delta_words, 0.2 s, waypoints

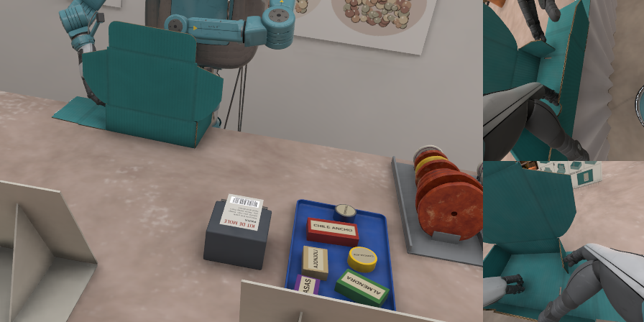R -285 662 1509, 81 59 3, -30 45 -84, 96, tips 15 -12 123, 21 107 124, 4 106 125. L -104 706 1532, 46 88 13, 60 -42 68, 96, tips 16 12 123, 21 -106 124, 4 -106 125. Base. Camera 747, 6 50 87, 99 -12 0

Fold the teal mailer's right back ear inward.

R left 22 down 6 away 14 tipnear 6 cw 5 tipleft 3 close 1t500501500i501503499m500500500 L down 9 tipaway 2 tipright 1 close 1t500500500i509481490m500500500 B500500500
